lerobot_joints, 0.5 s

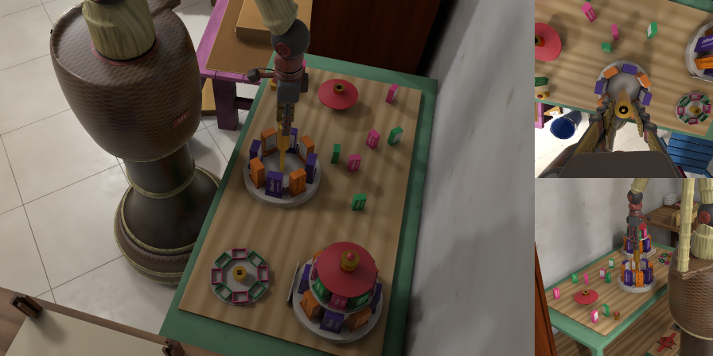R joints -16 12 36 106 0 26 -25, 477 127 1022, 0 0 -100, 65 -76 0, 34. Torso joints 385. Base. Camera 956 -513 1986, -35 42 -84, 76 65 0
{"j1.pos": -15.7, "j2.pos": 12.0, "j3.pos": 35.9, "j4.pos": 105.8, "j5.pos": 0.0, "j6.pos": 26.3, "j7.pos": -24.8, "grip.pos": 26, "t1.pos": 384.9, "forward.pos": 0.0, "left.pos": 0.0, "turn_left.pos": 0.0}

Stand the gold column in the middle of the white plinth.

{"j1.pos": -15.7, "j2.pos": 21.4, "j3.pos": 40.9, "j4.pos": 100.9, "j5.pos": 0.1, "j6.pos": 16.7, "j7.pos": -24.9, "grip.pos": 23, "t1.pos": 384.9, "forward.pos": 0.0, "left.pos": -0.1, "turn_left.pos": 0.0}
